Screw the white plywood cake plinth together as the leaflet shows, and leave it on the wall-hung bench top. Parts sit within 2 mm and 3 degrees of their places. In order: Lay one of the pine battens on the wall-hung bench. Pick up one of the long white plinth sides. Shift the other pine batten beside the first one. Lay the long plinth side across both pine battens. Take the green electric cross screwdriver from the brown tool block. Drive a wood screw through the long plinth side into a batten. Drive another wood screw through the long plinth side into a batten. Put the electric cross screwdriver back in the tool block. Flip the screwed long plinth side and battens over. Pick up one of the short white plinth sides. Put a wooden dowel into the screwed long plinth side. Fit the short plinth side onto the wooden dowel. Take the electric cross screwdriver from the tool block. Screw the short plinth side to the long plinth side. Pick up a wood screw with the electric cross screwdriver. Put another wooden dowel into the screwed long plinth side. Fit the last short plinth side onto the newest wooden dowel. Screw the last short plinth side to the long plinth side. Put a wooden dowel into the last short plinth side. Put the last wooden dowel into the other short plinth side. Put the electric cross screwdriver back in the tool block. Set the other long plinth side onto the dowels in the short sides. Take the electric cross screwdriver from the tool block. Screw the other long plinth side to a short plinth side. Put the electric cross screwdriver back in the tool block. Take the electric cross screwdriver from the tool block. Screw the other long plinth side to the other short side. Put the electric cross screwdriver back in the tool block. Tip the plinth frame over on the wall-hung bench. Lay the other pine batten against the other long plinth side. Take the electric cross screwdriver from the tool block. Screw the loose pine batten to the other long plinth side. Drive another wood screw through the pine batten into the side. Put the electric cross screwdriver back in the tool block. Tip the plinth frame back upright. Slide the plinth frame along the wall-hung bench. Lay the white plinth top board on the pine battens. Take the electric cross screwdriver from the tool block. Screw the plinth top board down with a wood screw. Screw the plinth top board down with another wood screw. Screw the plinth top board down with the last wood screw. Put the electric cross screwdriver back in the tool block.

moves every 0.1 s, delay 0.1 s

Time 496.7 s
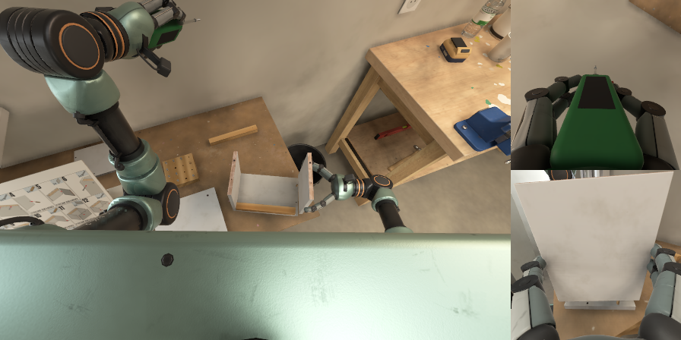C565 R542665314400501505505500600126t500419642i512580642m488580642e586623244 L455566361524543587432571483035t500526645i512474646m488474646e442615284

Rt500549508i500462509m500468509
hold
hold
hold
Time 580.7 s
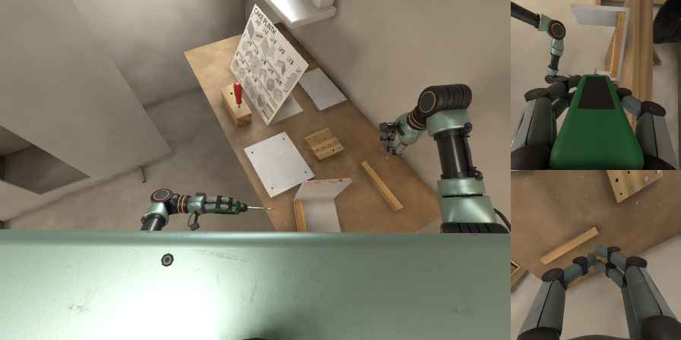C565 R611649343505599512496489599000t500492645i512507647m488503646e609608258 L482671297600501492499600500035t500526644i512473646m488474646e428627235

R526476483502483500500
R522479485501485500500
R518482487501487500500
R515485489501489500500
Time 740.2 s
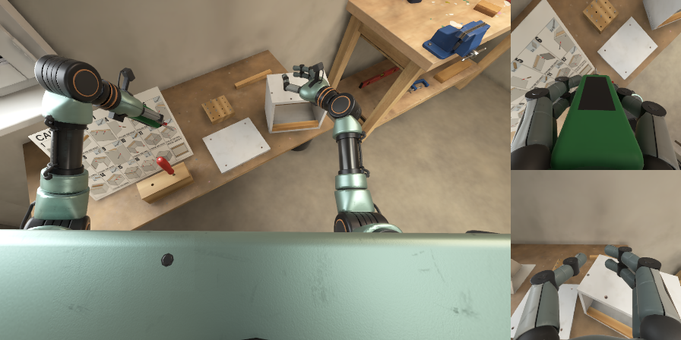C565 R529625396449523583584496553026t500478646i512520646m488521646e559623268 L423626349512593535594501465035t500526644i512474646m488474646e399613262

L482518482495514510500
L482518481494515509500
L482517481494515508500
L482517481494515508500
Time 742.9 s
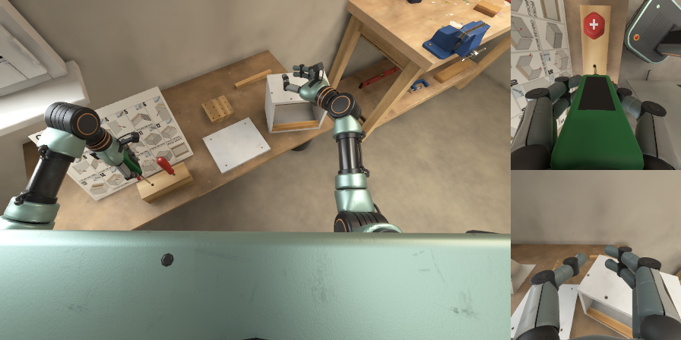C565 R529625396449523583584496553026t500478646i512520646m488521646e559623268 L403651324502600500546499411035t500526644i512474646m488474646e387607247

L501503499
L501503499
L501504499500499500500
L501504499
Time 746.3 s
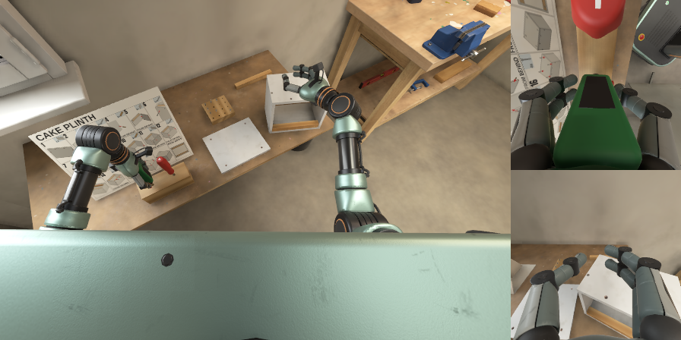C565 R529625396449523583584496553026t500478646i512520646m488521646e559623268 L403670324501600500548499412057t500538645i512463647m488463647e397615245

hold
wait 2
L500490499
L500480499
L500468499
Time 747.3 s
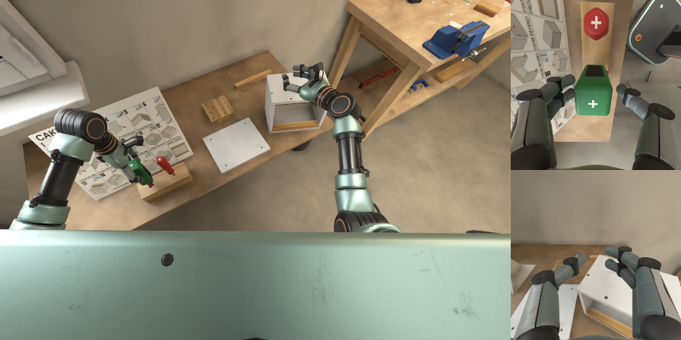C565 R529625396449523583584496553026t500478646i512520646m488521646e559623268 L403650324501600501548501412059t500539645i512463647m488462647e386606248

L513460520511505503500
L517474526515506504500
L519484529516506505500
L519488531517507505500
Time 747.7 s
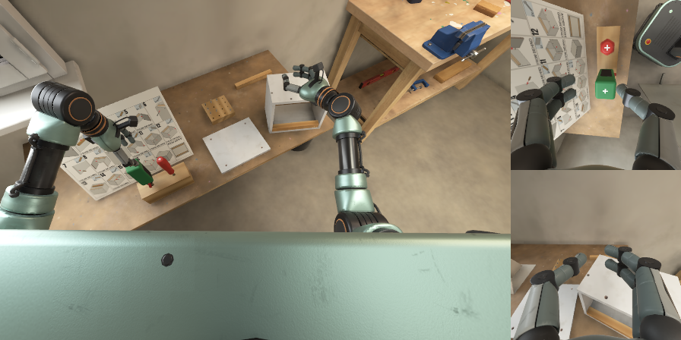C565 R529625396449523583584496553026t500478646i512520646m488521646e559623268 L408637332497599515542515410059t500539645i512462647m488462647e388607252

L519489530517507505500
L517490528516506505500
L515491525515506505500
L513492521513505504500
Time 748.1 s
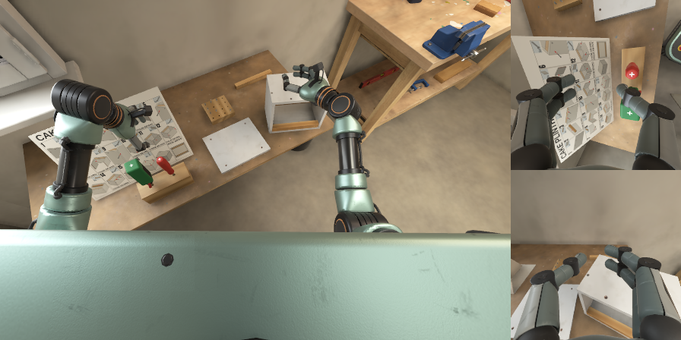C565 R529625396449523583584496553026t500478646i512520646m488521646e559623268 L415632346493592538531539413059t500539645i512462647m488462647e401616256

L511494516510504503500
L508495511507503502500
L505497507505502502500
L502498503
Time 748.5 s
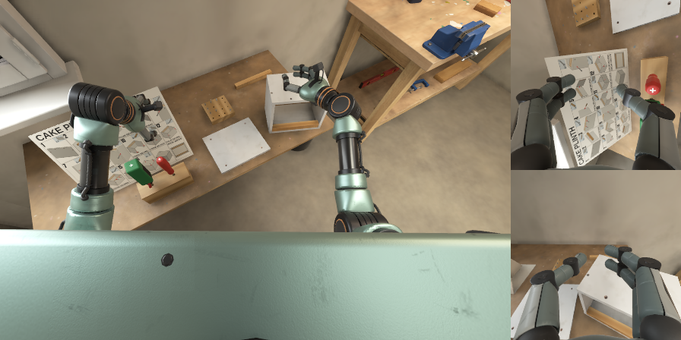C565 R529625396449523583584496553026t500478646i512520646m488521646e559623268 L420630354492585552524553418059t500539645i512462647m488462647e410620256

hold
hold
hold
R500497499 L500497499
R500491499e500491501 L500490499e500491501
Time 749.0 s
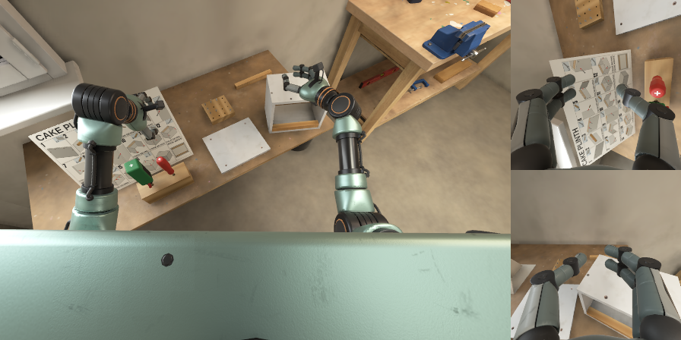C565 R529625396449523583584496553026t500478646i512520646m488521646e559623268 L420629355491584554523554419059t500539645i512462647m488462647e412621257

R500482499e500482501 L500482499e500482500
R501475498e500477501 L501475498e500477501
R501472498e500477502 L501473498e500477503
R501473499e500477502 L500473499e500477503
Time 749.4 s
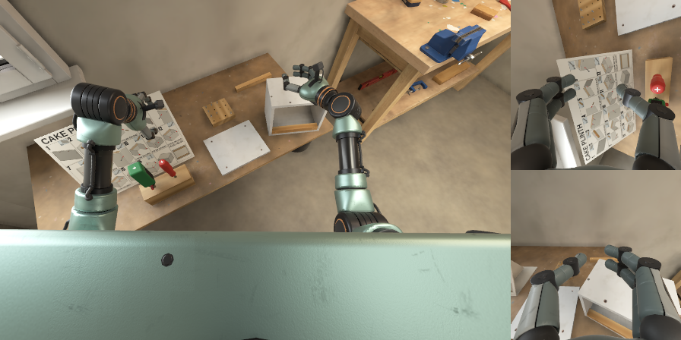C565 R529624396449523583584496553026t500478646i512520646m488521646e559623268 L420629355491584554523554419059t500539645i512462647m488462647e412621257

R500476499e500477502 L500475499e500477502
R500480499e500478501 L501480499e501479500
R500485499e500479500 L501485499e502481498
hold
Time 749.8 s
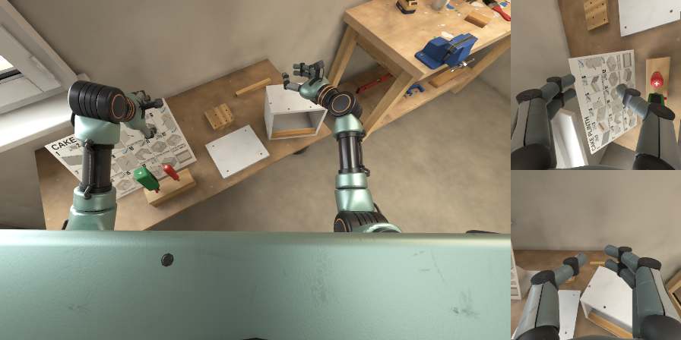C565 R529623396449523583584496553026t500478646i512520646m488521646e559623268 L420628355491584554523554419059t500539645i512462647m488462647e412621257

R501498498
L500499499
hold
L500498499
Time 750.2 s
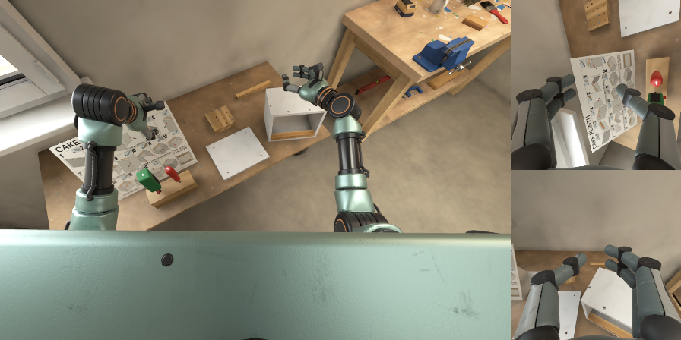C565 R529625396449523583584496553026t500478646i512520646m488521646e559623268 L420629355491584554523554419059t500539645i512462647m488462647e412621257

hold
B500499504
B499497511
B499495520
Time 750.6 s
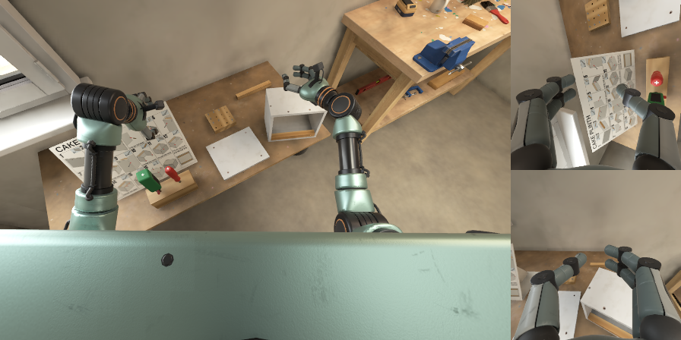C565 R529625396449523583584496553026t500478646i512520646m488521646e559623268 L420629355491584554523554419059t500539645i512462647m488462647e412621256

B499494527
B499493534
B499491541
B499489549
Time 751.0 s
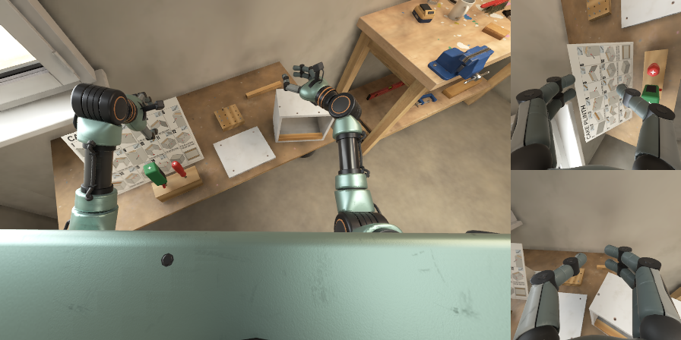C565 R529625396449523583584496553026t500478646i512520646m488521646e559623268 L420629355491584554523554419059t500539645i512462647m488462647e412621256

B499487554
B498486560
B498485565
B499484569
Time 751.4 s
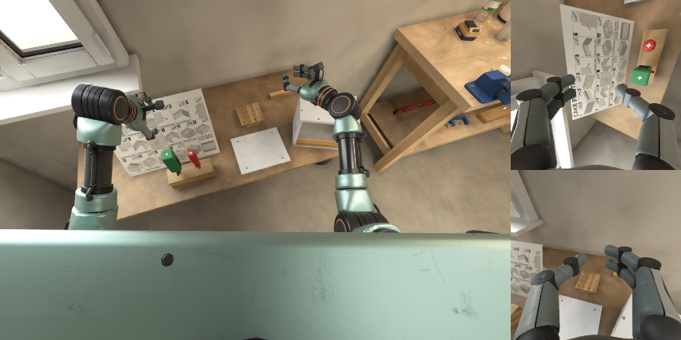C565 R529625396449523583584496553026t500478646i512520646m488521646e559623268 L420629355491584554523554419059t500539645i512462647m488462647e412621256

B499482576
B498482579
B498482580
B498481584
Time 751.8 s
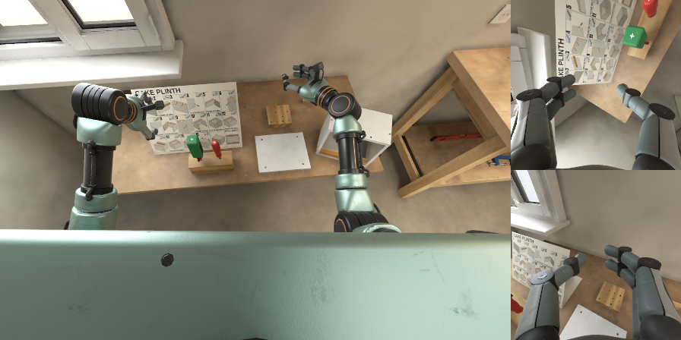C565 R529625396449523583584496553026t500478646i512520646m488521646e559623268 L420629355491584554523554419059t500539645i512462647m488462647e412621256

B499480585
B499481584
B498481584
B498481585
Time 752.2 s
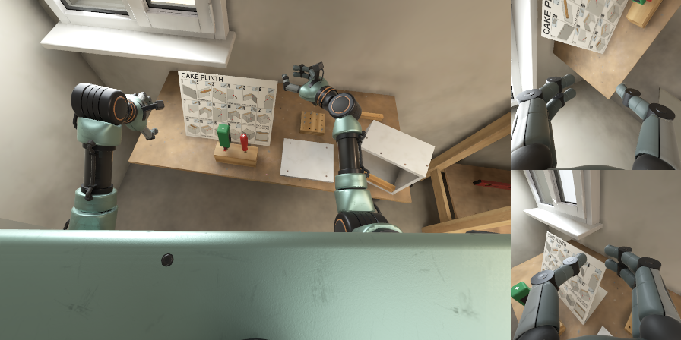C565 R529625396449523583584496553026t500478646i512520646m488521646e558623270 L420629355491584554523554419059t500539645i512462647m488462647e412621254

B498480585
B499481582
B498482577
B498483575
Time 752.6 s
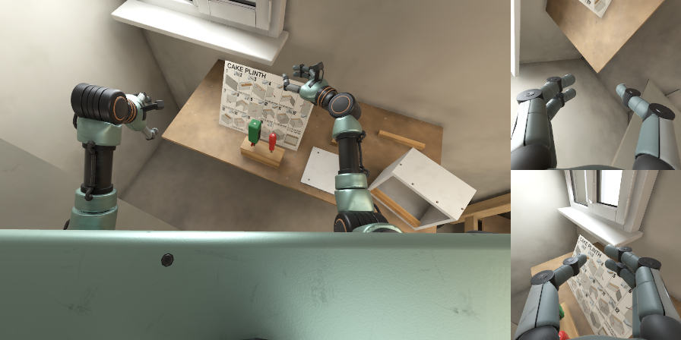C565 R529625396449523583584496553026t500478646i512520646m488521646e559623268 L420629355491584554523554419059t500539645i512462647m488462647e412621257

B498484571
B499485566
R500499499 B499486561
B499487556
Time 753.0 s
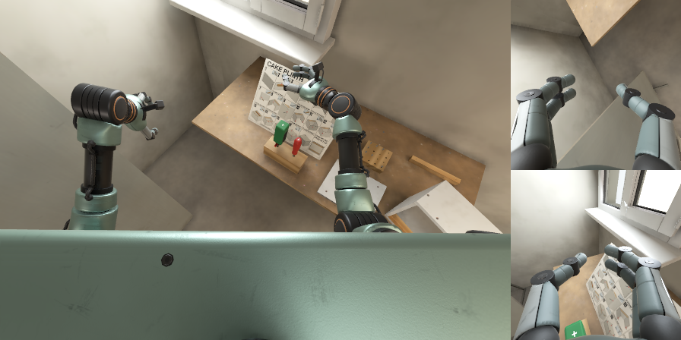C565 R529625396449523583584496553026t500478646i512520646m488521646e559623268 L420629355491584554523554419059t500539645i512462647m488462647e412621257

B499489548
B499490542
B499492534
B499494528
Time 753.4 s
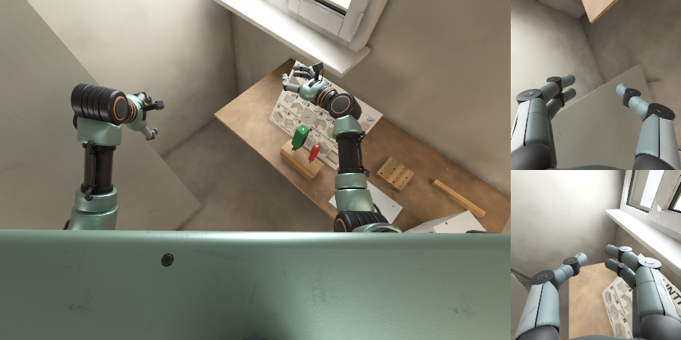C565 R529625396449523583584496553026t500478646i512520646m488521646e559623269 L420629355491584554523554419059t500539645i512462647m488462647e412621255

B499495521
B499497513
hold
hold
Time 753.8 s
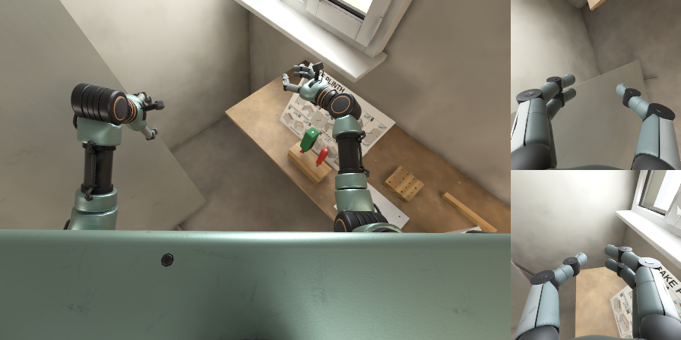C565 R529625396449523583584496553026t500478646i512520646m488521646e559623268 L420629355491584554523554419059t500539645i512462647m488462647e412621256

hold
hold
R502501497498500498500t500492500i500509500m500508500
R504504494495500496500t500484500i500516500m500516500
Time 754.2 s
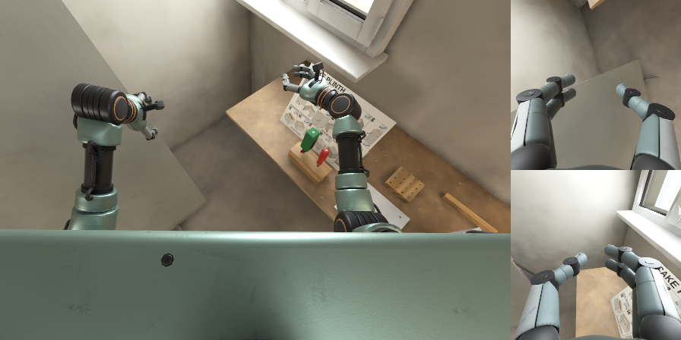C565 R529625396449523583584496553026t500478646i512520646m488521646e559623268 L420629355491584554523554419059t500539645i512462647m488462647e412621256

R507507491492499494500t500486500
R509510489489499493500
R510511488487499491500m500504500
R512513487485499490500
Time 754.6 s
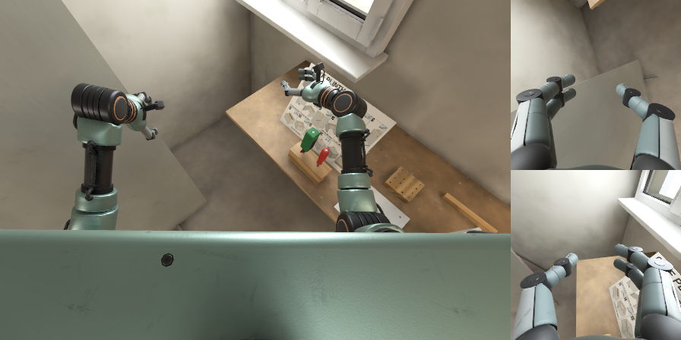C565 R532628393450536579584495555054t500464646i512535647m488535646e560623268 L420629355491584554523554419059t500539645i512462647m488462647e412621257

R512514487485499489500
R512515487484499489500
R512514487485498490500
R512514486484498489500
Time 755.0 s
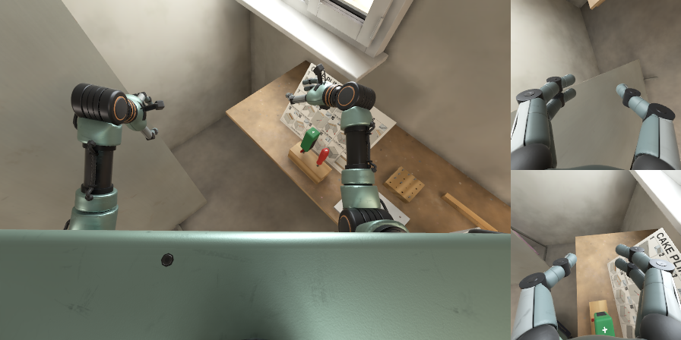C565 R537635387457559568582495557056t500463646i512536646m488536647e561622271 L420629355491584554523554419059t500539645i512462647m488462647e412621256

R511515486484499489500
R511514487485499489500
R511515487485499490500
R511515487484499489500
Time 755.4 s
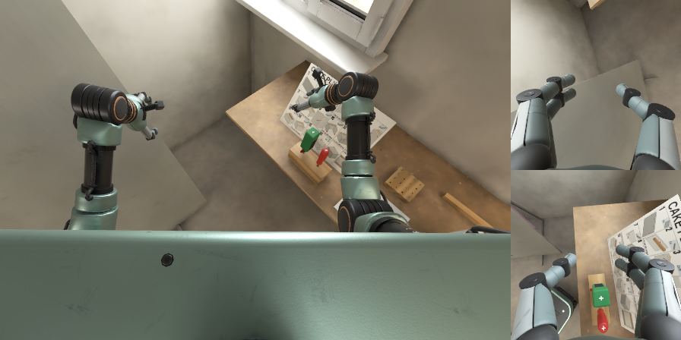C565 R543643381468581549580496560056t500463646i512536646m488536647e561619277 L420629355491584554523554419059t500539645i512462647m488462647e412621256

R511516487484499489500
R511514487485498489500
R511514487485498490500
R510513489486499491500
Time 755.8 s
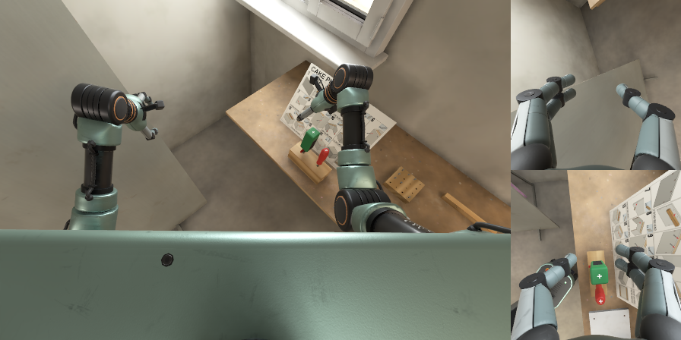C565 R547650376479593531578497562057t500463646i512536646m488536647e559617281 L420629355491584554523554419059t500539645i512462647m488462647e412621256

R510512489488499491500
R508511490489499492500
R507509491490500493500
R506507493492500494500
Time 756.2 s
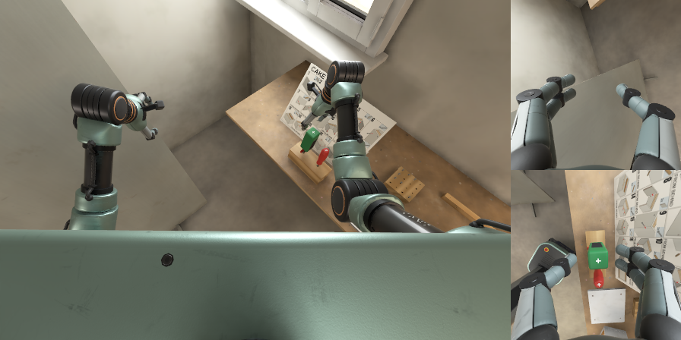C565 R551656371492599511577499564057t500463646i512536646m488536647e556613286 L420629355491584554523554419059t500539645i512462647m488462647e412621256

R505506494494499495500
R504505494495499496500
R503503496496500498500
R502501497498500499500
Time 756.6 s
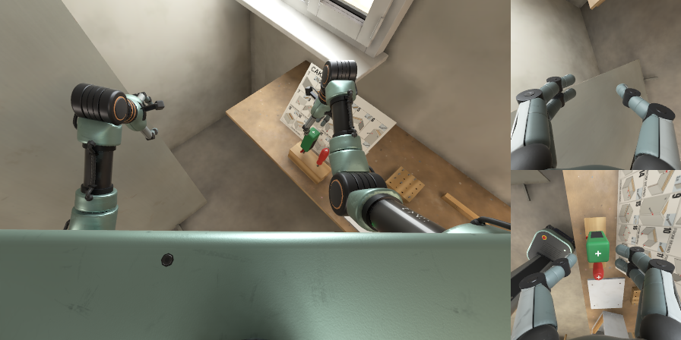C565 R554659368499600502576500564057t500463646i512536646m488536647e555611288 L420629355491584554523554419059t500539645i512462647m488462647e412621256

R502501498499500499500
hold
R500499499
hold
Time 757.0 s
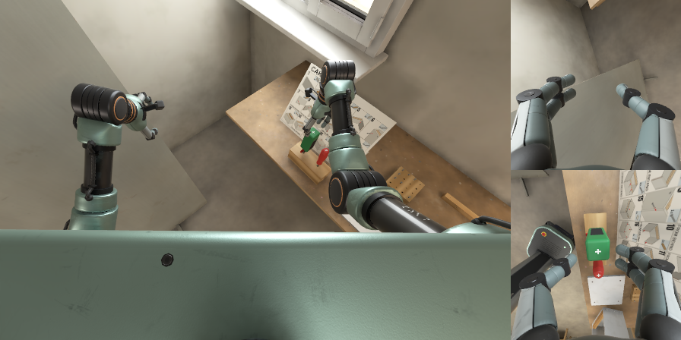C565 R554659368500600500577500564057t500463646i512536646m488536647e555611289 L420629355491584554523554419059t500539645i512462647m488462647e412621256

hold
hold
R501506500500500501500
R501515500501500502500
R501525500501500502500
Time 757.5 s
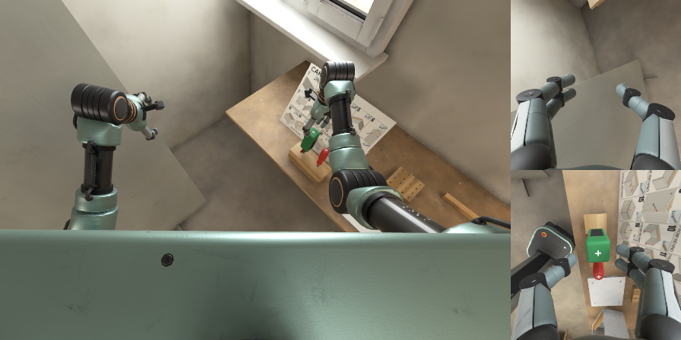C565 R554662368499600500577501564057t500463646i512536646m488536647e556611289 L420629355491584554523554419059t500539645i512462647m488462647e412621256

R501531500501500502500
R501535500
R500536500
R500531499
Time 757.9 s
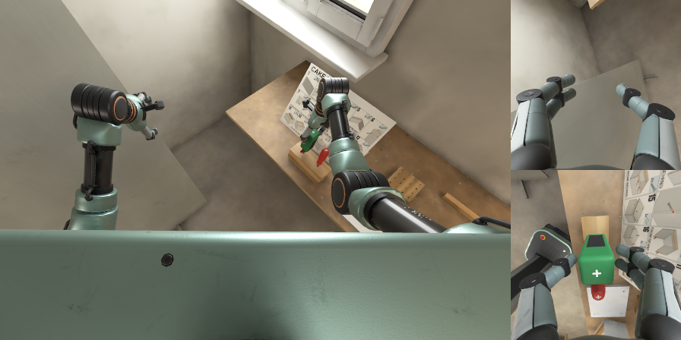C565 R554675369497600501577502564057t500463646i512536646m488536647e557611288 L420629355491584554523554419059t500539645i512462647m488462647e412621256

R500524499
R500517498
R500510499
R501504499
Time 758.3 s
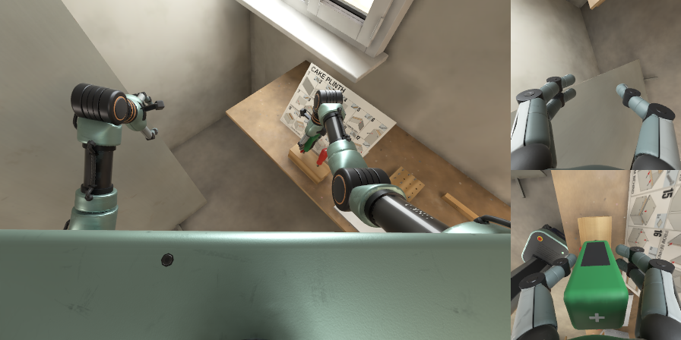C565 R554685369497600501577502564057t500463646i512536646m488536647e557610290 L420629355491584554523554419059t500539645i512462647m488462647e412621256

hold
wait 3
R500499499
R499499499
hold
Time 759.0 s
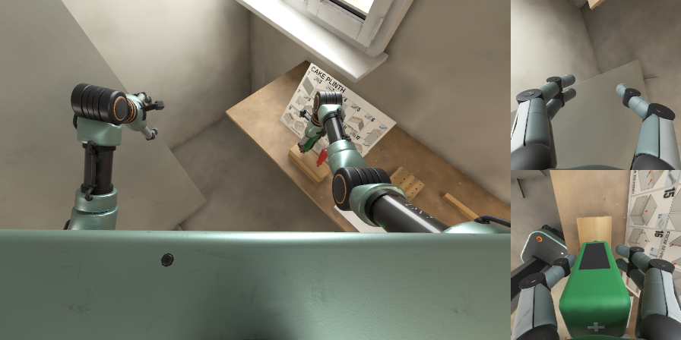C565 R554686369497600501577502564057t500463646i512536646m488536647e557610290 L420629355491584554523554419059t500539645i512462647m488462647e412621256

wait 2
Rt500501500i500499500m500499500
Rt500513498i500491499m500491499
Rt500504500i500497500m500497500
Rt500512498i500491499m500491499
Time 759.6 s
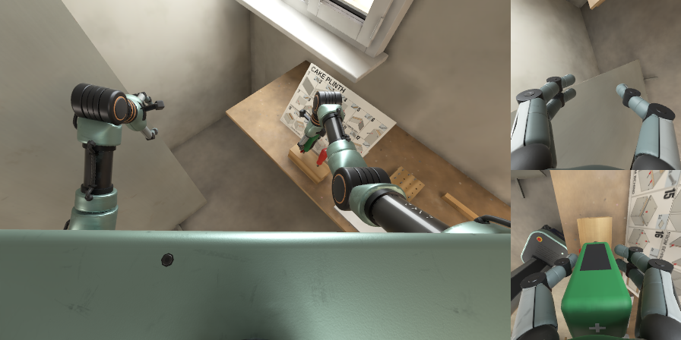C565 R554686369497600501577502564047t500469645i512532646m488533646e557610290 L420629355491584554523554419059t500539645i512462647m488462647e412621256

Rt500497501i500501501m500500501
Rm500501500
Rt500494501
Rt500497500i500501500
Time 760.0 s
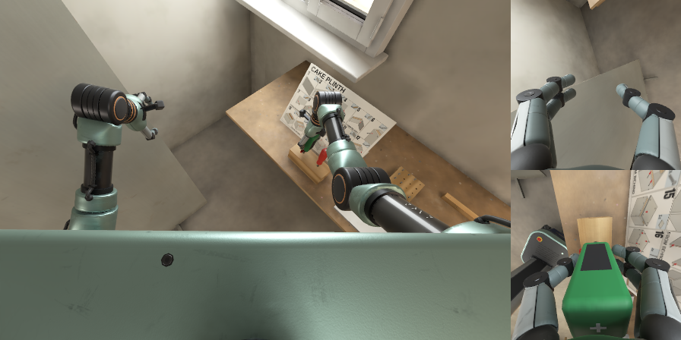C565 R554686369497600501577502564046t500469646i512531647m488531647e557610290 L420629355491584554523554419059t500539645i512462647m488462647e412621256

hold
hold
R500501499
R500502499
R500502499
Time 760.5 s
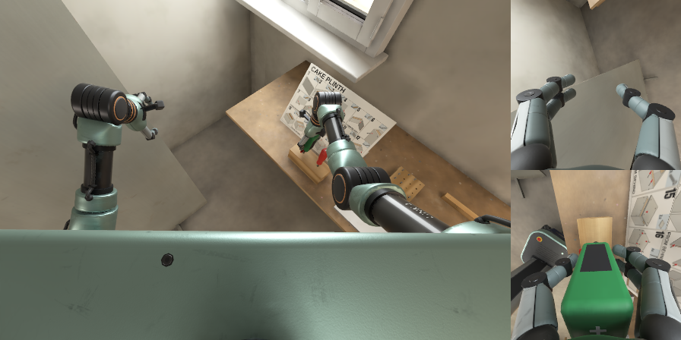C565 R554687369497600501577502564048t500466646i512532647m488532646e557610290 L420629355491584554523554419059t500539645i512462647m488462647e412621256

R500502499
R500502499
R501502498
R501502498
